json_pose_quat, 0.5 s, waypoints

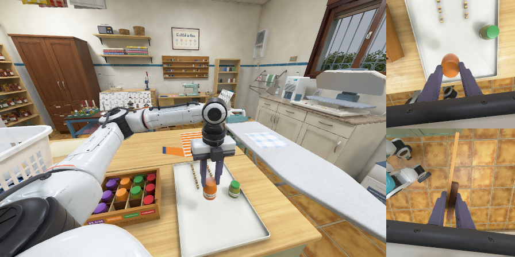R 339 -300 296, 0 0 -100, 73 -69 0, 19. L 412 264 181, 1 0 -100, 84 -55 1, 38. Base. Head 46 25. Camera 135 66 540, 63 65 -42, 72 -70 0
{"right": {"position": [0.339, -0.300, 0.296], "rotation": [0.002, 0.918, 0.396, -0.001], "gripper": 0.019}, "left": {"position": [0.412, 0.264, 0.181], "rotation": [0.002, 0.879, 0.476, 0.004], "gripper": 0.038}, "base": [0.000, 0.000, 0.000], "head": [0.798, 0.429]}

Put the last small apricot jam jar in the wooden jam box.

{"right": {"rotation": [0.003, 0.918, 0.396, -0.001], "gripper": 0.000}, "left": {"position": [0.265, 0.400, 0.179], "rotation": [-0.001, 0.880, 0.476, 0.000], "gripper": 0.000}, "head": [0.795, 0.430]}
